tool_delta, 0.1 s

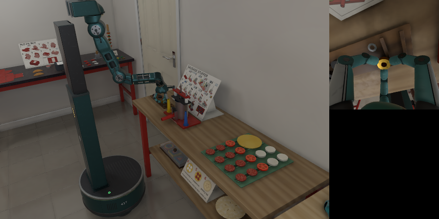R -60 887 1818, 0 100 0, -39 0 -92, 26, tips 0 -23 137, 19 11 137, -17 10 138. Base. Camera 906, -2 46 89, 100 5 0

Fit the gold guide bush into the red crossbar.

R500500500500500500485t500502497i495497496m506497495 B500500500
